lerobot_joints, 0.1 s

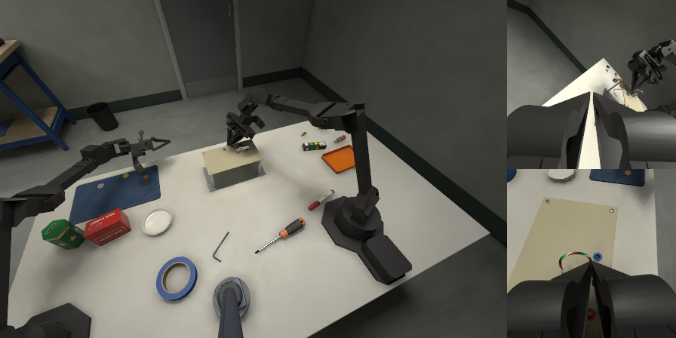R joints 24 29 73 35 72 91, 490 -157 127, -9 55 -83, 98 22 4, 0. L joints 20 53 56 85 60 118, 608 79 115, 12 -96 -24, -72 -25 65, 3. Camera -88 -29 664, 60 -24 -77, -37 -93 0
{"right_j1.pos": 24.0, "right_j2.pos": 29.3, "right_j3.pos": 73.3, "right_j4.pos": 35.1, "right_j5.pos": 71.6, "right_j6.pos": 91.0, "right_grip.pos": 0, "left_j1.pos": 20.4, "left_j2.pos": 53.1, "left_j3.pos": 55.8, "left_j4.pos": 84.6, "left_j5.pos": 60.2, "left_j6.pos": 117.8, "left_grip.pos": 5}

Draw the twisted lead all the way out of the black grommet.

{"right_j1.pos": 25.4, "right_j2.pos": 29.9, "right_j3.pos": 70.1, "right_j4.pos": 34.2, "right_j5.pos": 76.5, "right_j6.pos": 87.5, "right_grip.pos": 0, "left_j1.pos": 20.4, "left_j2.pos": 53.1, "left_j3.pos": 55.8, "left_j4.pos": 84.6, "left_j5.pos": 60.2, "left_j6.pos": 117.8, "left_grip.pos": 5}
